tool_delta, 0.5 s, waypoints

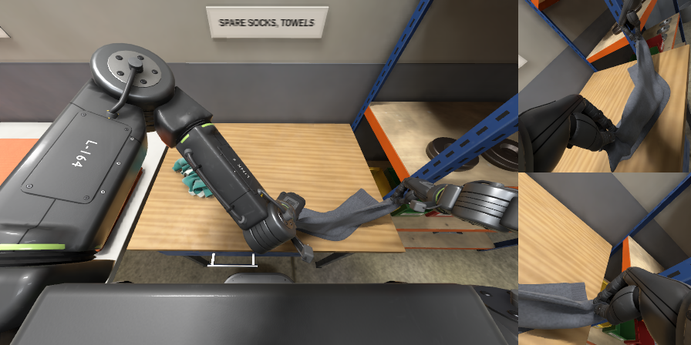R 403 460 225, 0 100 2, 18 -2 98, 0, tips 13 33 104, 21 41 105, 4 38 105, -9 36 47, -18 35 43. L 90 459 175, 5 100 6, -56 8 -82, 0, tips 13 -33 104, 21 -41 105, 5 -42 106, -9 -37 47, -18 -35 43. Base. Head 0 55. Camera 1404, 0 82 57, 100 0 0

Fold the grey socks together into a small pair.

R519553574498500508500t502521491i495488494m499491495r500500500l500500500 L459466576496498475500t501479490i495512494m498513493r500500500l501501501 B500500500 E499500
